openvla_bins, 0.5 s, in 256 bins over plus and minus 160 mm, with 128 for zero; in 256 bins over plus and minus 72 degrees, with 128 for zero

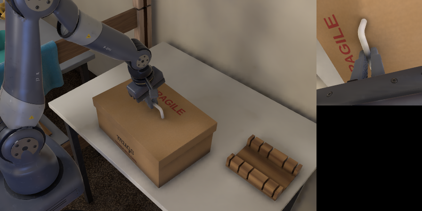R -19 -8 1096, 20 60 78, -74 61 -28, 9. Base. Camera 914, 0 -74 -68

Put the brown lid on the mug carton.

127 136 135 128 128 128 17 128 128 128
